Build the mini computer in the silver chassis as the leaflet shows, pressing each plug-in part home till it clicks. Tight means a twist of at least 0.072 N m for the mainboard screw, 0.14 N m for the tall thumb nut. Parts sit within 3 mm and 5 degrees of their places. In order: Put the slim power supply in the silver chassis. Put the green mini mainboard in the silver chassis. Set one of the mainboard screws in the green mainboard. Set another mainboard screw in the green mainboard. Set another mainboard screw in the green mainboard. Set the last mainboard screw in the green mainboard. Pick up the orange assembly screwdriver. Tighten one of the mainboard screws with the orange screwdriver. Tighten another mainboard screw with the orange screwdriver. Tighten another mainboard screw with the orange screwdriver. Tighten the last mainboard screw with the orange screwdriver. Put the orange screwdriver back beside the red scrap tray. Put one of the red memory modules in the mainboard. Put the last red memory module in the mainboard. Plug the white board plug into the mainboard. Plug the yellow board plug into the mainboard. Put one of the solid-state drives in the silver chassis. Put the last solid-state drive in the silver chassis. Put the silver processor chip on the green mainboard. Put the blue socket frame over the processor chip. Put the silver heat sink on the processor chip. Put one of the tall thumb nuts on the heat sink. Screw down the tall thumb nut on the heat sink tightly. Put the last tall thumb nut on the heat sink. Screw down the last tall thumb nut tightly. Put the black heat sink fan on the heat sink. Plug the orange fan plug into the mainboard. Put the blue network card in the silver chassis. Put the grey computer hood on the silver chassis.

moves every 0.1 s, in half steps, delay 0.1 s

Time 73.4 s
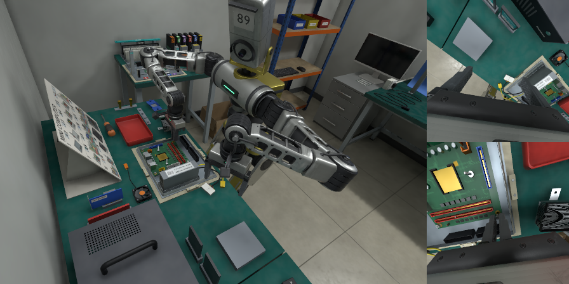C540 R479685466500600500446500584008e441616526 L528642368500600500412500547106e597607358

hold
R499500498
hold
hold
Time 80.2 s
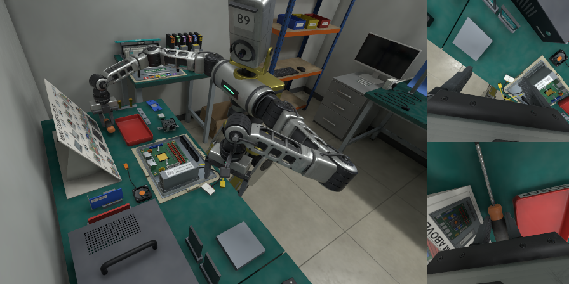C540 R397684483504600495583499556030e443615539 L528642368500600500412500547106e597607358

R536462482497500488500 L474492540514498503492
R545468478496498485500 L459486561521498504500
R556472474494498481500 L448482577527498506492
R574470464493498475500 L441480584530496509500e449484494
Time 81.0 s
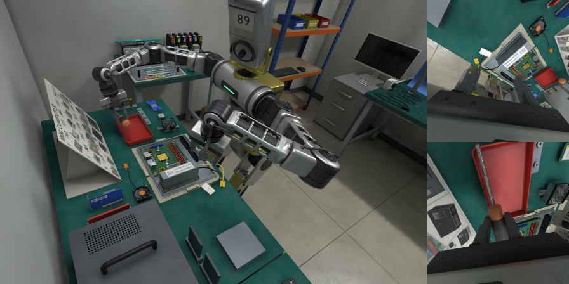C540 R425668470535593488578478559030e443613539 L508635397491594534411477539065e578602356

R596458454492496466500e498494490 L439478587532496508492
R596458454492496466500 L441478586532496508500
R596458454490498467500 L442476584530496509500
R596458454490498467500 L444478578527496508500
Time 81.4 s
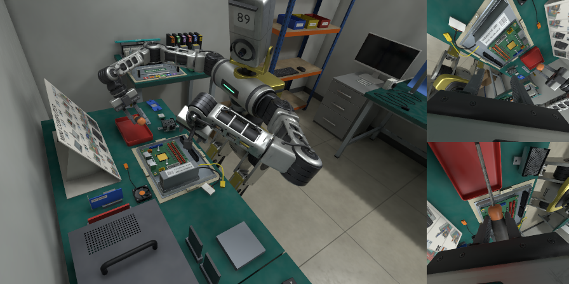C540 R446659460557580483569464562030e442613536 L495630416485583554412464530057e565602356

R594454455490498467500 L450480572525498507500
R596454454490496467500 L464486553520498507500
R594454455490496467500 L477492534513498505497
R588458458493498468500 L491496515
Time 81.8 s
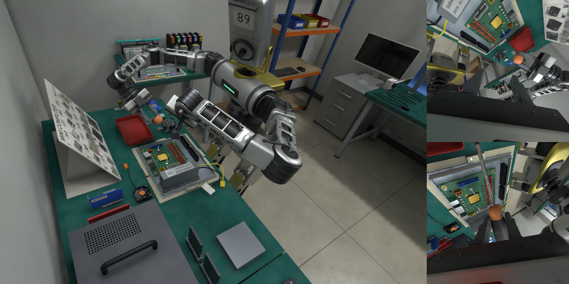C540 R467649451575563480558453567030e442616531 L485627429480572567413456522056e557603358

R579462462493498473500 L497498503503500501500
R557470471494498481500
R536480482496500486500
R518490492
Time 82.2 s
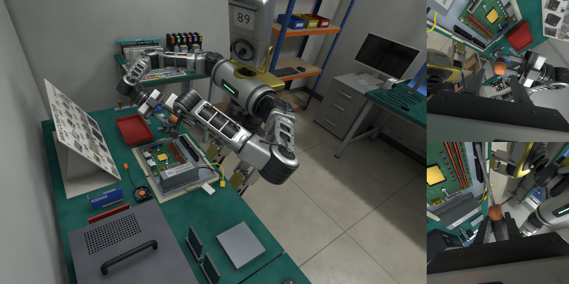C540 R482642444585548479548447570030e441618527 L485626430480570568413455521054e557604358

R506498498
hold
hold
hold
hold
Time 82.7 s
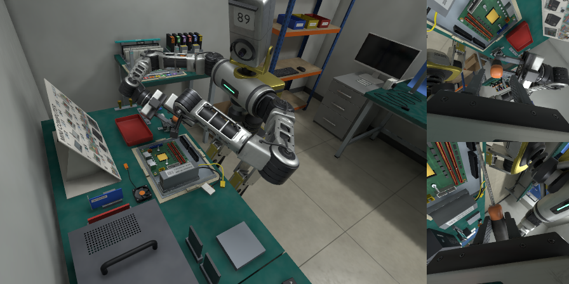C540 R483641443586546478547446570030e441619527 L485626430480571568413455521054e557604358

hold
L498512512
L494524522498500501500
L493530529e486502504
Re499494498 L492530527e486504504
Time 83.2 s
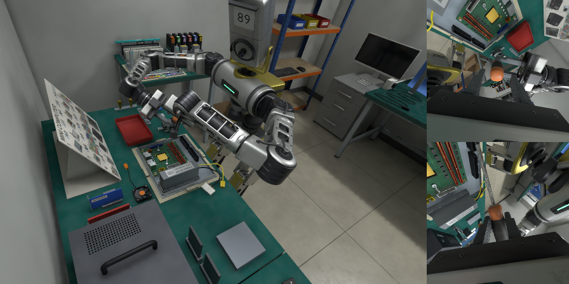C540 R483642443586546478547446570030e441619527 L484630434480571567414455522054e554604358

L493526525501502502500e486504504
L494524522
L495520518500500500500
L496516515
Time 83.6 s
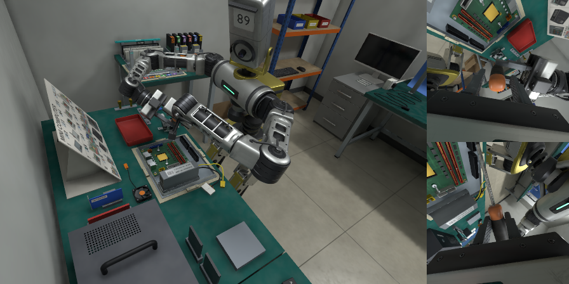C540 R483641443586546478547446570030e441618527 L482636439480571568414454522054e551605359

L497508508
L499502503
hold
L500500500500500500460
L500500500500500500460
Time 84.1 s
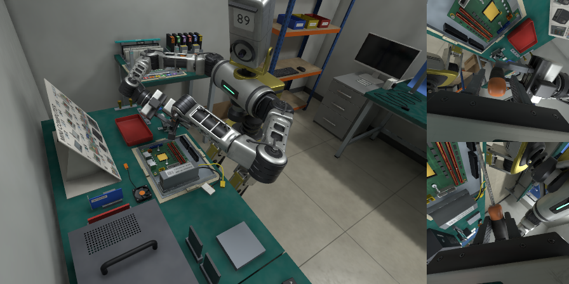C540 R483641443586546478547446570030e441618527 L482637440480571568414454522054e550606359

L500500500500500500460
L500498500500500500490
L500498500500500500490
L498500501500500500490
L498500501
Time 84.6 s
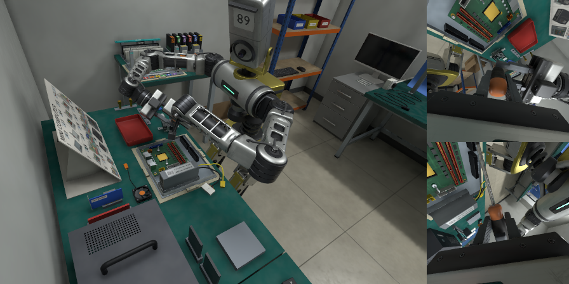C540 R483641443586546478547446570030e441618527 L482637440480571568414455522028e550605359

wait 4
R502500499500500500522
hold
hold
hold
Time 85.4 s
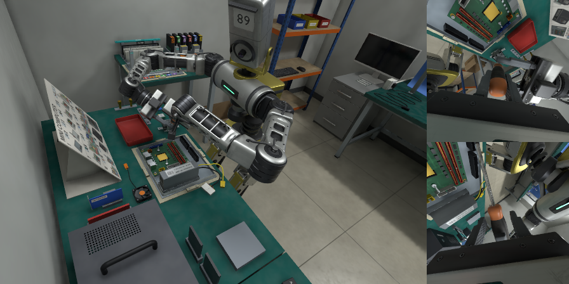C540 R483641443586546478547446570052e441618527 L482637440480571568414455522028e550605359

R490496502 L506500498496502502500
R475486507 L514502496487508501500
R461478510 L523502492478516501500
R457476512 L531504491472524501500
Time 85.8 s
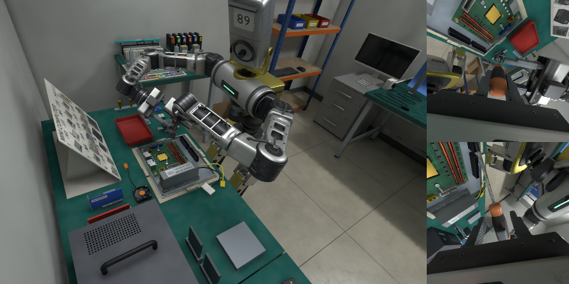C540 R478639444586546478547446570052e441617528 L485637439484577562416456531028e549603360

R463470510 L536504489468526501500
R475458507 L540504487463528501500
R481460517499494507500 L540504487463528501500
R479476537496486517500 L538504486464528502500
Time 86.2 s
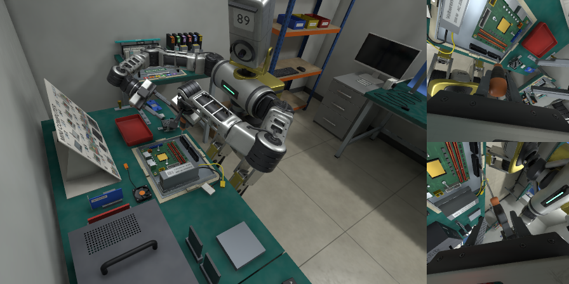C540 R472631447585548479547447571052e441613528 L493638437494590542425468558028e547596362

R474494557494478527500 L538504486464528502500
R470508567493474534500 L538502486463528501500
R466516573492472536500 L536500487465526500500
R464518574492472536500 L533500486466524502500e489462520
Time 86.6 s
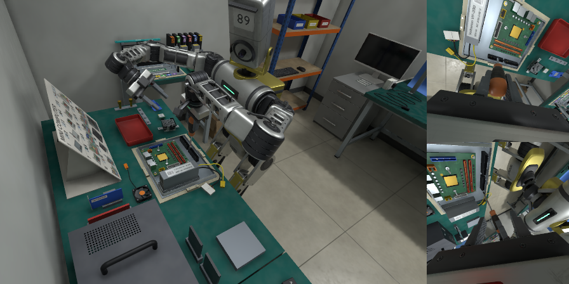C540 R465632461575565490543462582052e442609535 L501639434499599517440486579028e544589366

R464518572492472536500 L529500487472522501500e493466518
R464518572494472537500 L520500491480516500500
R462516573494472537500 L511500495487510501500
R461516571492472536500 L506500498494504501500
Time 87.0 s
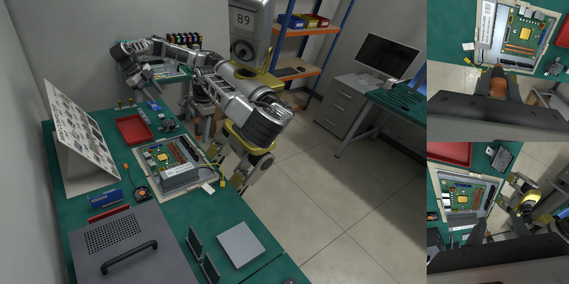C540 R457636476555583500533478592052e444607545 L506639431499600500451499587028e542584369

R463516570492472536500
R463514570494472537500
R462514569494472537500
R460514569492472536500
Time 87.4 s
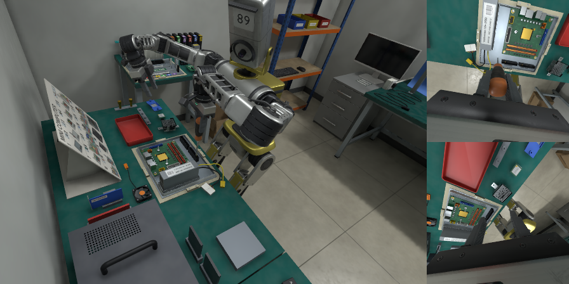C540 R449639492530595503517491598052e449607557 L506639431500600500451500587028e542584369

R461512567491472534500
R464512563493474534500
R472510551495478528500
R480506535497486519500
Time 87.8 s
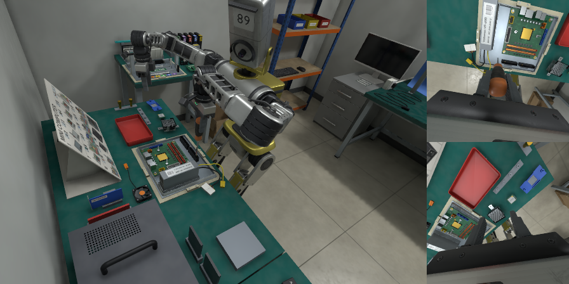C540 R441641505505600501499499600052e458609571 L506639431500600500451500587028e542584369

R489502520498492512500
R495500509
hold
hold
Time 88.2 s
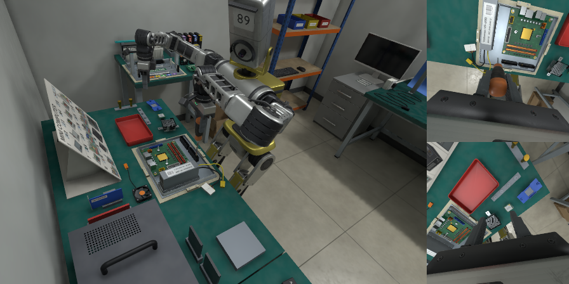C540 R440642508500600500496500600052e460609573 L506639431500600500451500587028e542584369

hold
L489500505
L478502509
L473504509
L475506508
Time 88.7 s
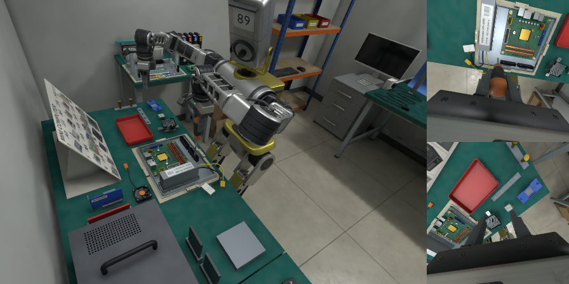C540 R440642508500600500496500600052e460609573 L503639433500600500451500587028e539584371

L477508508
L481510506
L488518503
L496526502
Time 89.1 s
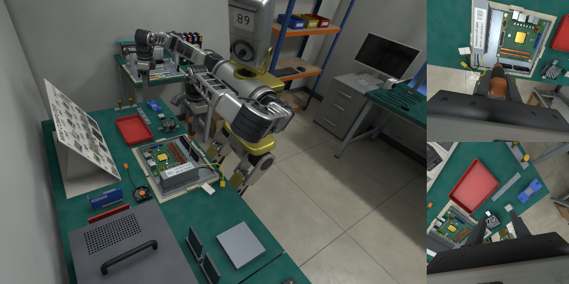C540 R440642508500600500496500600052e460609573 L498641434500600500451500587028e536585372

L500528500
L501522502
L500512500
hold
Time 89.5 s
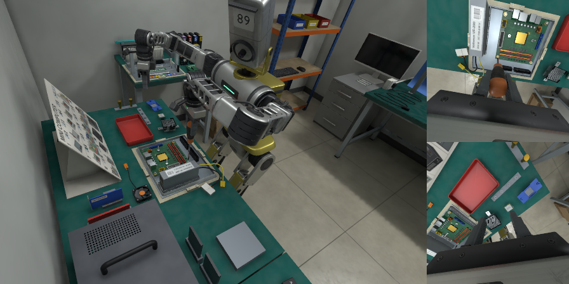C540 R440642508500600500496500600052e460609573 L498647434500600500451500587028e535587372

hold
hold
L502506499
L502512499
L500514500
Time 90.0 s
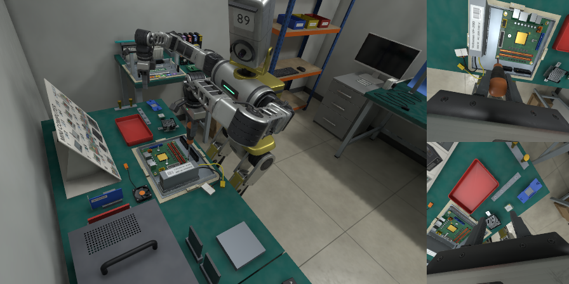C540 R440642508500600500496500600052e460609573 L498648434500600500451500587028e535588372

L500510500502506499500
L500508500501538497500
L500508500499572498500
L501510502500596500500e495518498
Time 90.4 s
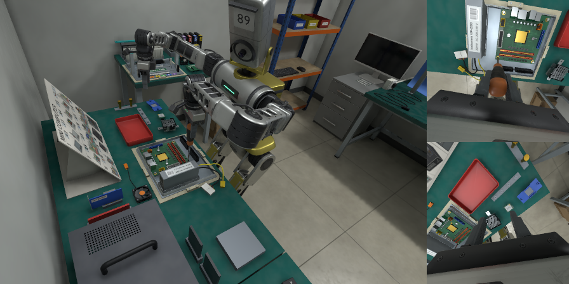C540 R440642508500600500496500600052e460609573 L498649434500600500468500595028e534590371

L502510499500608500500
L500510500500612500500
L500510500499612498500
L500510500499612498500
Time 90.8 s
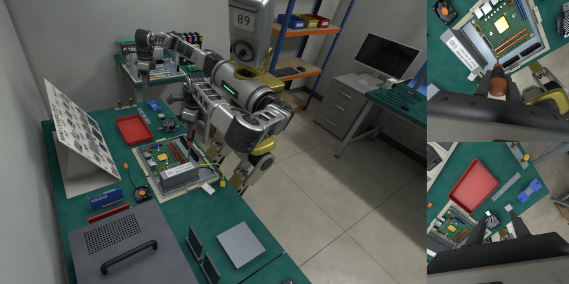C540 R440642508500600500496500600052e460609573 L498649434499600500544500590028e533595371

L500510500500614500500e495520498
L502510499500614500500e497518497
L502510499500612500500e497522497
L500510500500612500500e497522497
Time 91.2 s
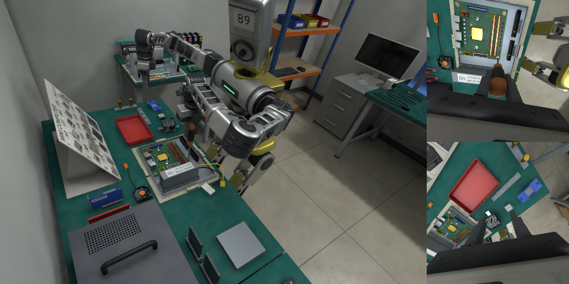C540 R440642508500600500496500600052e460609573 L498649434499600500596500527028e532598370

L500510500499614498500
L500510500500614500500
L502510499500612500500
L502510499500612500500
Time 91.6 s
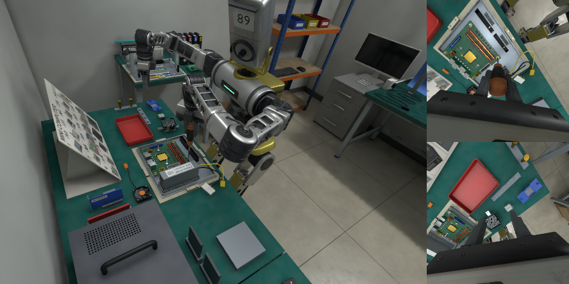C540 R440642508500600500496500600052e460609573 L498649434500600500585500447028e531602370

L502510499500614500500e497520499
L500510500500614500500e496516502
L500510500500612500500e497520499
L500510500500612500500e497522499
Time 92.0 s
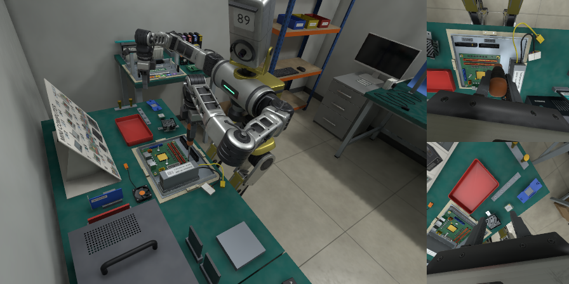C540 R440642508500600500496500600052e460609573 L498649434500600500518500402028e530605370

L502510499500612500500e499520498
L502510499500604500500e501514497
L500510500502590499500
L499510498502556499500
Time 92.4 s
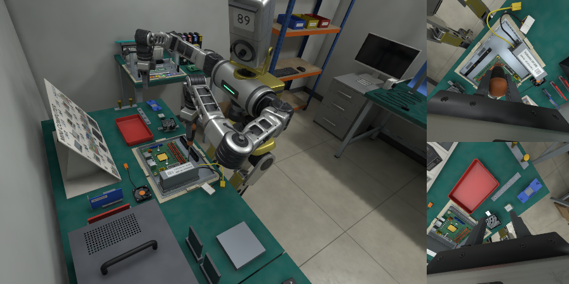C540 R440642508500600500496500600052e460609573 L499649434499600500443499418028e529608371

hold
hold
hold
L501500502500496500500
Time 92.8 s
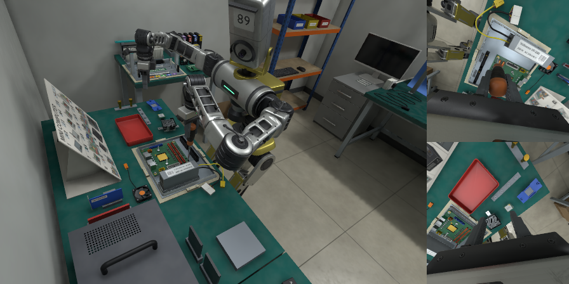C540 R440642508500600500496500600052e460609573 L498649434500600500431500428028e529608370

L501492502500484500500
L500492500500458500500
R500500500 L500494500502432499500
L500498500502410499500
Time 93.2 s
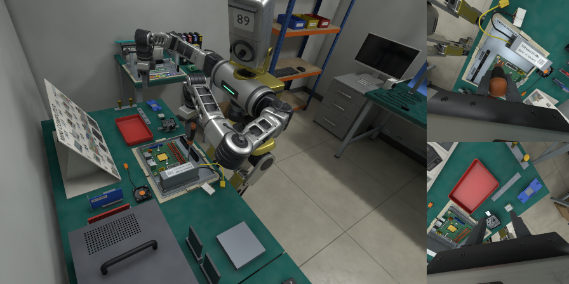C540 R440642508500600500496500600052e460609573 L498648434500600500449500414028e530607370

L500500500500396500500
L500500500499390498500e503480501
L500500500500388500500
L498500501500388500500
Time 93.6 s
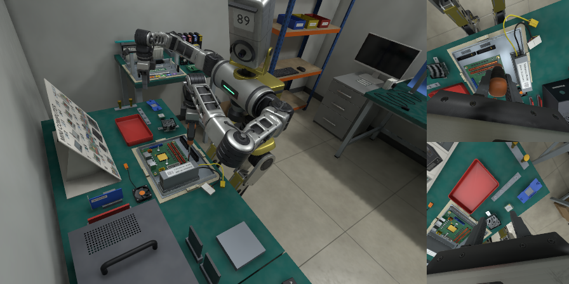C540 R440642508500600500496500600052e460609573 L498648434500600500523500403028e530603370

L500500500500388500500e503478503
L500498500500388500500
L500498500500388500500
L500500500500390500500
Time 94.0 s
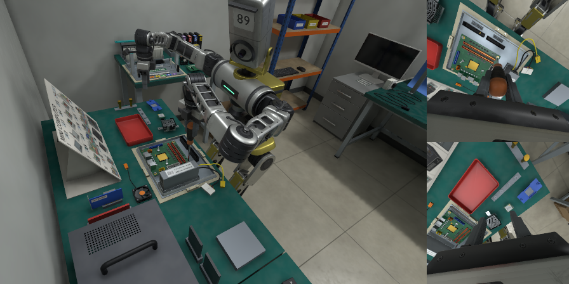C540 R440642508500600500496500600052e460609573 L498648434500600500588500452028e531599370

L499500498500390500500e505478502
L500500500502388499500
L500500500502388499500
L498500501500388500500e505478502
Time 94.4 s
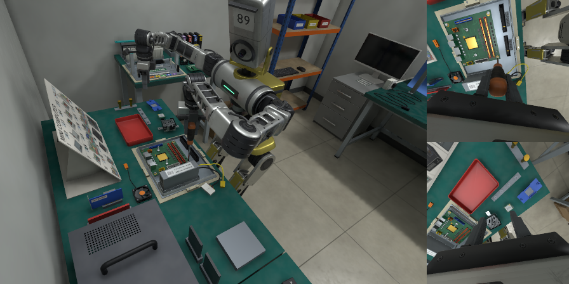C540 R440642508500600500496500600052e460609573 L498648434500600500594500533028e533596370

L499498498499388498500
L500498500500390500500
L500500500500390500500e508476503
L500500500500388500500
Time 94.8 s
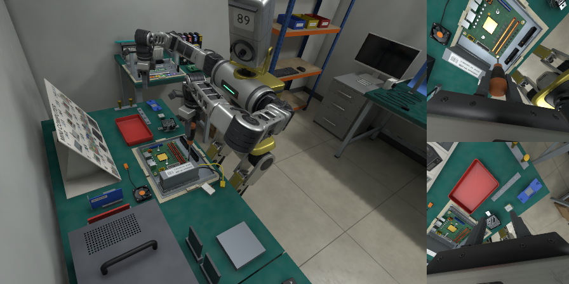C540 R440642508500600500496500600052e460609573 L498648434500600500539500592028e534590371

L500500500500388500500
L500500500500390500500e509474505
L502500499500392500500
L502498499500400500500
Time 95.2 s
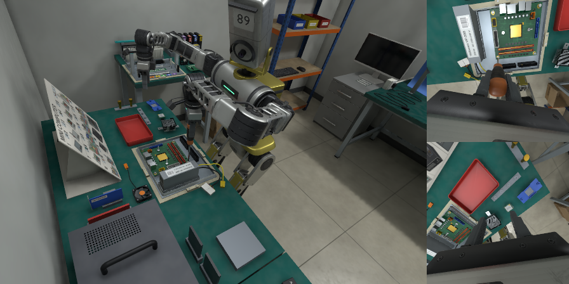C540 R440642508500600500496500600052e460609573 L498648434500600500458500591028e535585373

L500500500500418500500
L500502500500452500500
L500504500
L500508500
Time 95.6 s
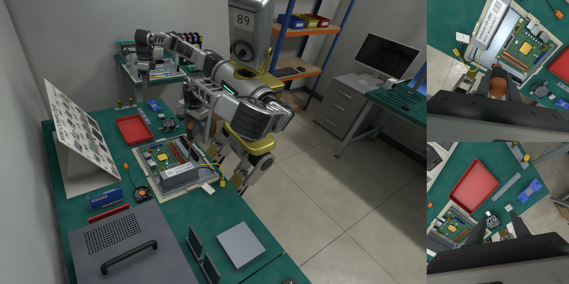C540 R440642508500600500496500600052e460609573 L498648434500600500420500561028e536583373

L500512500500504500500
L502508499500524500500
L500506500502550499500e497510497
L500508500502578499500
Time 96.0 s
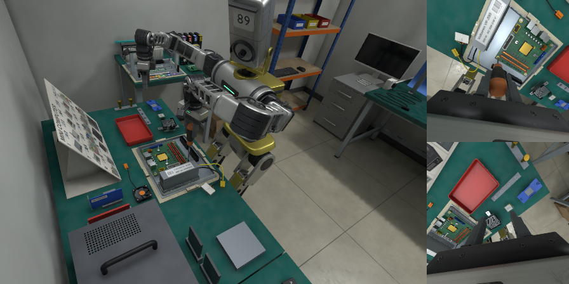C540 R440642508500600500496500600052e460609573 L498649434499600500428500570028e536584373

L500508500500600500500
L500508500500608500500
L500508500499610498500e493524494
L500508500499610498500e492522497
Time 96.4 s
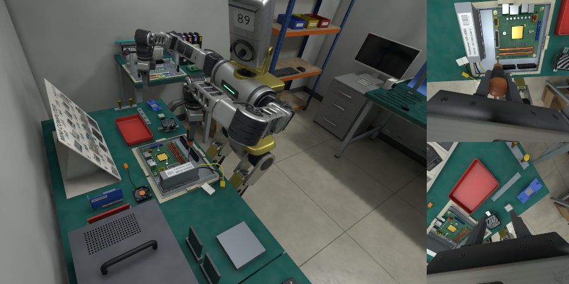C540 R440642508500600500496500600052e460609573 L498649434500600500492500600028e534589372

L500508500500610500500e494524496
L502508499500612500500e494524496
L500508500500612500500
L500508500499610498500
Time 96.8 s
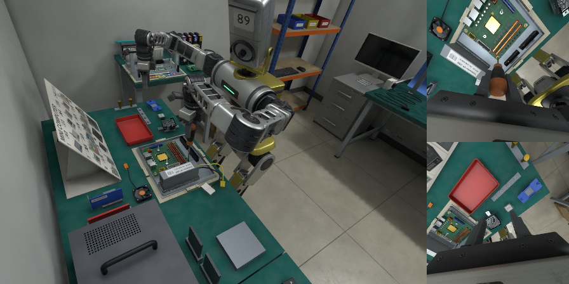C540 R440642508500600500496500600052e460609573 L498649434499600500567500574028e533593371

L500508500499610498500
L502508499500610500500e497520497
L502508499500610500500e496518500
L502508499500610500500e497522497
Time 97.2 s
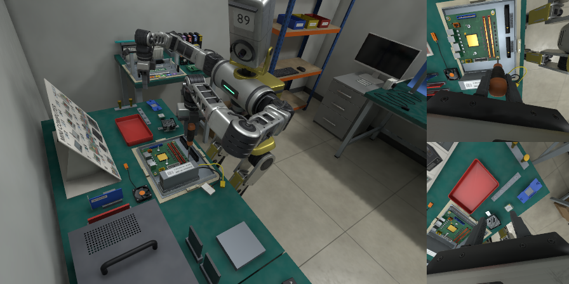C540 R440642508500600500496500600052e460609573 L498649434500600500600500503028e532597370

L500508500500612500500e497520497
L500508500500612500500
L500508500500610500500
L500508500500610500500
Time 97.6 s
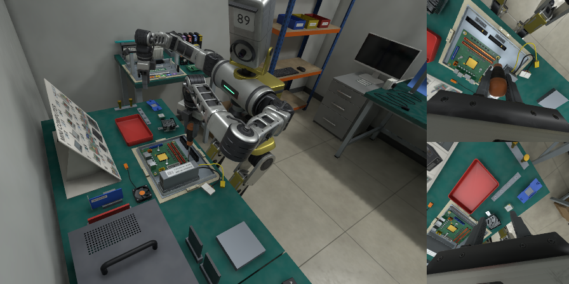C540 R440642508500600500496500600052e460609573 L498649434500600500570500429028e531601370

L502508499500610500500
L502508499500610500500
L502508499500610500500e499516498
L500508500500612500500e499514498
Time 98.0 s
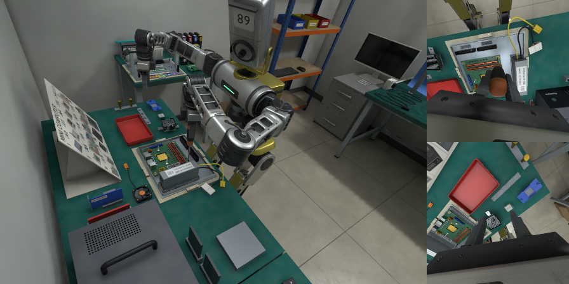C540 R440642508500600500496500600052e460609573 L498649434500600500497500400028e530605370

L500508500500608500500e499514498
L500508500500590500500
L500508500502568499500
L500508500502538499500
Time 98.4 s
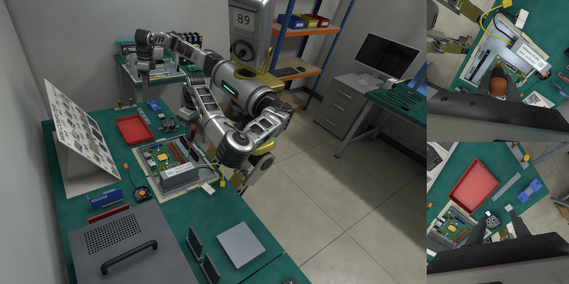C540 R440642508500600500496500600052e460609573 L498649434500600500433499426028e530607370

L500508500502514499500
hold
hold
L500498500500496500500
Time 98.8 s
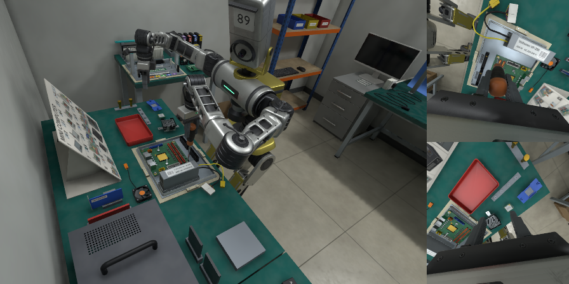C540 R440642508500600500496500600052e460609573 L498649434500600500425500434028e530607370

L500492500500484500500
L500490500502458499500
L500496500500432500500
L500500500500410500500
